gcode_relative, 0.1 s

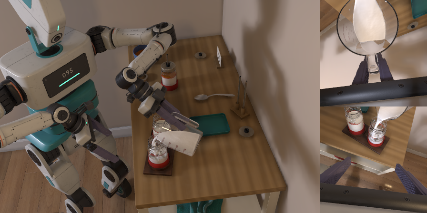R 387 -50 180, 29 45 -84, 84 -54 0, 128. L 588 135 263, 70 27 -66, -35 94 0, 22. Base. Camera 1151 -548 1163, -52 53 -67, 76 64 -8

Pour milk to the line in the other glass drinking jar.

T2 G91 G1 X-1.9 Y-0.3 Z0.6 A-0.2 B-0.6 C0.0 S0.3
